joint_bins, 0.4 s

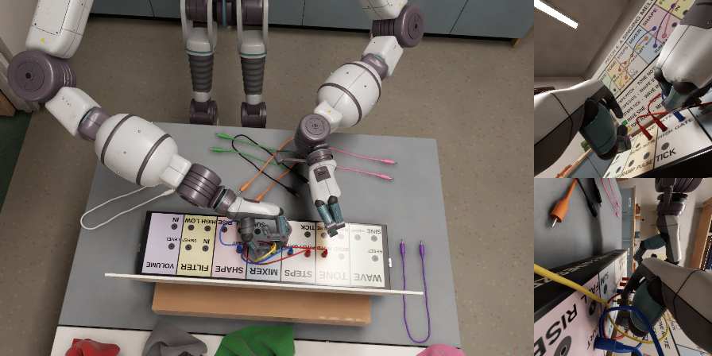R joints 65 24 -84 88 68 -11 -73, 709 186 84, 74 38 -55, -37 92 12, 0, tips 23 43 133, 27 68 136, 8 56 79. L joints 13 41 -29 114 -48 -54 75, 668 322 131, 70 32 -63, -65 -6 -75, 7, tips 24 -39 133, 26 -78 136, 9 -55 93. Torso joints 553. Base. Camera 1039 150 1194, -43 1 -90, -4 100 3

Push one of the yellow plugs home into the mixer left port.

129 128 126 126 131 130 126 0 128 129 128 129 126 128 128 128 127 128 128 128 128 128 128 128 15 128 128 128 128 128 128 128 128 128 128 128 128 128
